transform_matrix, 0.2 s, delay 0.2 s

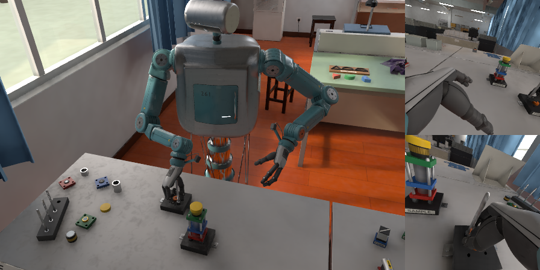R 503 -111 843, 24 29 -93, 76 -64 0, 11, tips 15 28 125, 15 65 125, 6 43 75. L 401 212 935, 20 -76 -62, -97 -26 0, 96, tips 15 12 123, 21 -106 124, 4 -106 125. Base. Camera 1407 166 1770, -82 -15 -55, -16 99 -4
right matrix: 0.597 0.764 0.245 0.503 0.709 -0.645 0.286 -0.111 0.376 0.003 -0.927 0.843; gripper: 0.011; thumb: 0.015 0.028 0.125; index: 0.015 0.065 0.125; middle: 0.006 0.043 0.075
left matrix: 0.159 -0.966 0.202 0.401 -0.596 -0.257 -0.761 0.212 0.787 0.000 -0.617 0.935; gripper: 0.096; thumb: 0.015 0.012 0.123; index: 0.021 -0.106 0.124; middle: 0.004 -0.106 0.125
base: 0.000 0.000 0.000

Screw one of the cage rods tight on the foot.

right matrix: 0.597 0.764 0.245 0.503 0.709 -0.645 0.285 -0.111 0.376 0.003 -0.927 0.843; gripper: 0.004; thumb: 0.015 0.033 0.125; index: 0.015 0.061 0.125; middle: 0.006 0.044 0.074
left matrix: 0.159 -0.966 0.202 0.401 -0.596 -0.257 -0.761 0.212 0.787 0.000 -0.617 0.934
